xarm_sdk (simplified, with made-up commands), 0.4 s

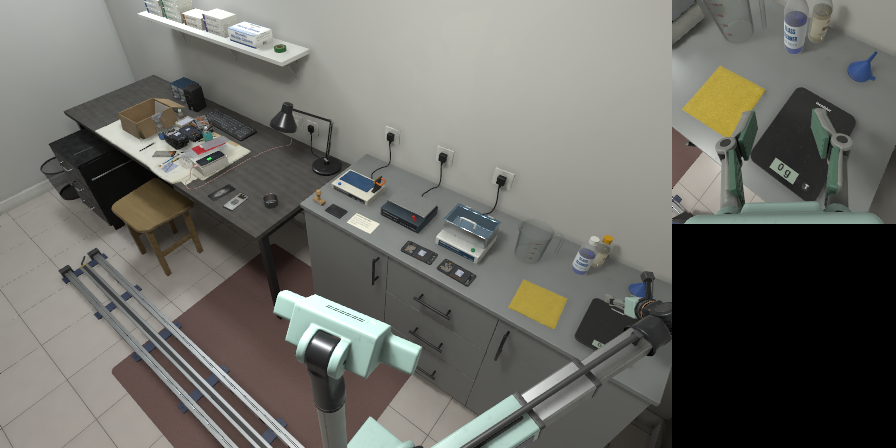R 864 -194 1053, 62 44 -65, 59 -81 2, 58. Base. Camera -272 -85 2153, 53 50 -69, 66 -75 -4
arm.set_servo_cartesian([863.9, -194.2, 1052.8, 178.4, -49.6, 37.3])
arm.set_gripper_position(513)
base.move(0.0, 0.0, 0.0)

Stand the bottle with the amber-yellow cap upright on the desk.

arm.set_servo_cartesian([981.2, -178.2, 1028.6, 179.2, -57.4, 43.5])
base.move(0.0, -0.1, 0.0)
